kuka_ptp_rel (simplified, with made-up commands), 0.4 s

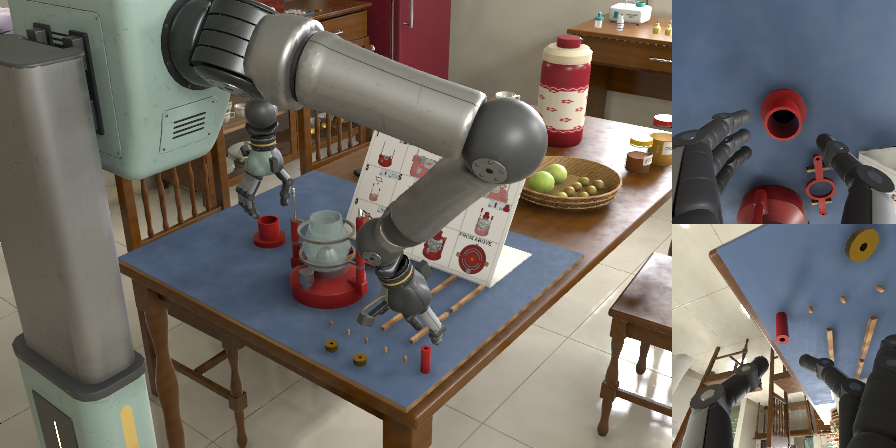R joints 56 73 -117 124 -9 -55 29, 358 -339 103, 42 -11 -90, 27 96 1, 33, tips 0 -26 145, 23 101 131, 0 24 146, -23 103 129. L joints 85 31 -127 79 -50 3 -55, 553 252 111, -1 0 -100, 96 -27 -1, 72, tips 0 46 145, 23 -44 146, 0 -45 147, -23 -44 146. Torso joints 889. Base. Camera -575 -951 863, 68 59 -44, 65 -76 -3

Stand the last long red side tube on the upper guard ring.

R: PTP_REL {A1 -2.62, A2 -3.02, A3 -1.08, A4 -4.13, A5 5.45, A6 0.70, A7 -2.55}
R: GRIP(33.2)
R: SET_ring({ring_x 0.0, ring_y 0.1, ring_z 0.3})
L: GRIP(72.7)
